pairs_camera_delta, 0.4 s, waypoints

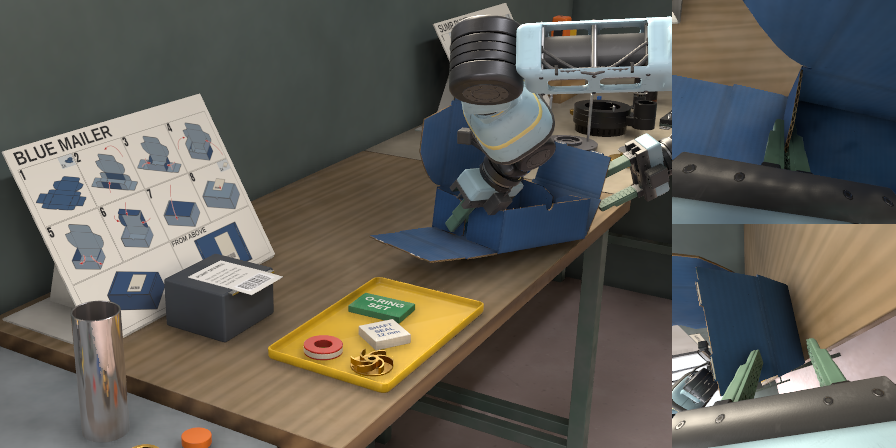R 485 -61 1883, -89 44 -6, 33 75 57, 57. L 204 -2 1753, -46 61 64, 76 -9 64, 2. Base. Camera 1436, 0 -94 -34

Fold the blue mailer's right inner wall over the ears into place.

R: position x=-19 y=+1 z=-12 rotation rx=-1.4 ry=-0.7 rz=+1.7 grip=+1 | L: position x=-6 y=+31 z=+7 rotation rx=+5.3 ry=+2.0 rz=-5.6 grip=-2
